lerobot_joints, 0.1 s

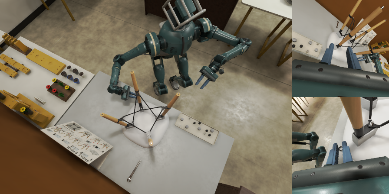R joints -28 57 43 94 -62 91 -75, 336 -450 824, 35 76 -54, 90 -44 -4, 12. L joints 94 38 -76 110 -101 38 50, 504 -34 1054, 46 -80 -37, -67 -59 45, 34. Torso joints 259. Base. Camera 881 -469 2003, -40 7 -91, 30 95 -6
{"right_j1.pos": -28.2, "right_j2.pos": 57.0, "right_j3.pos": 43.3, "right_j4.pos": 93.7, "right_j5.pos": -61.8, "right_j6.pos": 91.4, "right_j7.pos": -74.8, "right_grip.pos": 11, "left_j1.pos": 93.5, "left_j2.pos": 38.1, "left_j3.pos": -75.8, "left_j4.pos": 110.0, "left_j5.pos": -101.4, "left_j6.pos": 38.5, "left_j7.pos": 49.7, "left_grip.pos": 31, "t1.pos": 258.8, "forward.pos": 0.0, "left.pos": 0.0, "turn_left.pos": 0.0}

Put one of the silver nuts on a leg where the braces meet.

{"right_j1.pos": -20.7, "right_j2.pos": 65.0, "right_j3.pos": 37.6, "right_j4.pos": 82.8, "right_j5.pos": -58.3, "right_j6.pos": 92.1, "right_j7.pos": -76.7, "right_grip.pos": 0, "left_j1.pos": 93.5, "left_j2.pos": 38.1, "left_j3.pos": -75.8, "left_j4.pos": 110.0, "left_j5.pos": -101.4, "left_j6.pos": 38.4, "left_j7.pos": 49.6, "left_grip.pos": 31, "t1.pos": 258.8, "forward.pos": 0.0, "left.pos": 0.1, "turn_left.pos": 0.0}
